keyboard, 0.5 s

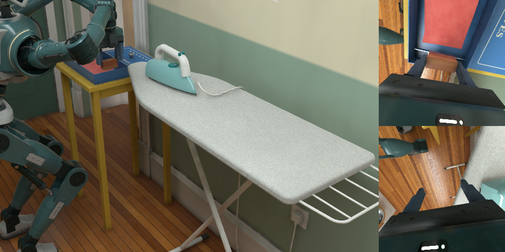R -312 639 1792, 0 100 0, 81 0 58, 88. L -356 724 2014, -7 99 8, 81 1 58, 69. Base. Camera 809, 0 46 89, 100 0 0

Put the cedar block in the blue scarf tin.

L> f16 s2 x10
